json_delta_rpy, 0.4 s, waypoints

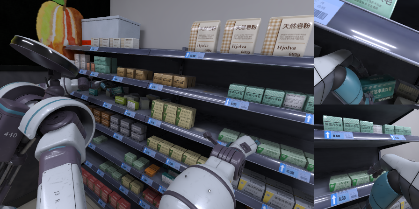R 530 -727 1165, 73 26 -63, 63 -60 49, 119, tips 21 -14 152, 30 130 154, 6 130 154. L 753 329 1218, 52 -71 -47, -85 -41 -33, 34, tips 21 -31 153, 30 -89 154, 5 -83 154. Base. Camera -184 -778 1501, 80 54 -26, 57 -81 10

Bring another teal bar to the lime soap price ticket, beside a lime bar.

{"right": {"position": {"x": 0.0, "y": 0.1, "z": 0.1}, "rotation": {"roll": 0.0, "pitch": 0.1, "yaw": 0.0}, "thumb": {"thumb_x": -0.1, "thumb_y": 0.1, "thumb_z": 0.0}, "index": {"index_x": 0.1, "index_y": -0.1, "index_z": 0.0}, "middle": {"middle_x": -0.1, "middle_y": -0.1, "middle_z": 0.0}}, "left": {"position": {"x": -29.7, "y": 45.2, "z": -22.0}, "rotation": {"roll": 12.0, "pitch": 5.7, "yaw": -5.1}, "grip": 0.16, "thumb": {"thumb_x": 2.9, "thumb_y": -23.2, "thumb_z": -6.7}, "index": {"index_x": -0.1, "index_y": 12.0, "index_z": -2.5}, "middle": {"middle_x": 0.6, "middle_y": 8.9, "middle_z": -2.7}}}
